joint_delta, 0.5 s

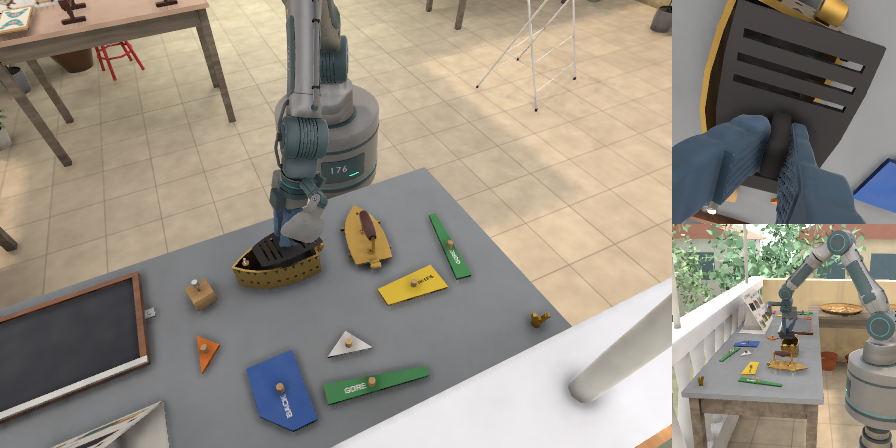R joints 21 27 109 -24 36 75, 520 -256 138, 6 -28 -96, 98 21 1, 11. Torso joints 151. Base. Camera 1075 -297 793, -64 18 -75, 32 95 -4

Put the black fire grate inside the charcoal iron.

R519519506474495577489 B500500500
